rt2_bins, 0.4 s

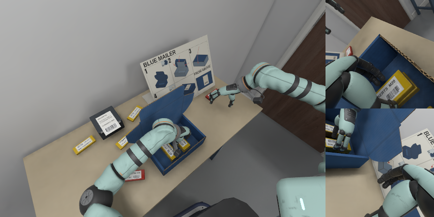R 502 -256 152, 0 0 -100, 68 73 0, 68, tips 13 -1 105, 18 79 106, 3 79 105. L 464 -47 42, 0 0 -100, -21 98 0, 39, tips 14 -11 105, 18 -63 106, 4 -63 105. Base. Camera 225 163 695, 54 -26 -80, -44 -90 -1

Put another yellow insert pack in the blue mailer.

0 128 128 128 128 128 128 40 128 128 128 128 128 128 128 128 128 126 151 186 128 128 142 41 128 137 128 128 115 128 128 116 128 128 128 128
